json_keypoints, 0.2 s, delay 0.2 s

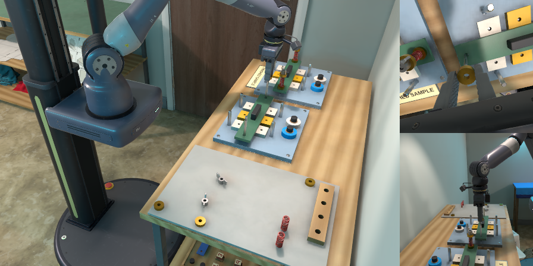R 485 371 921, 0 0 -100, -1 -100 0, 27. Base. Camera 697 -754 1531, -31 72 -62, 92 40 1
{"arm": {"points": [484.5, 370.5, 1041.4, 484.8, 394.1, 921.4, 484.4, 347.4, 921.3]}, "base": [0.0, 0.0, 0.000]}

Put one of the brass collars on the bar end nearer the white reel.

{"arm": {"points": [485.0, 370.8, 1030.4, 485.2, 381.1, 910.5, 485.1, 361.1, 910.4]}}
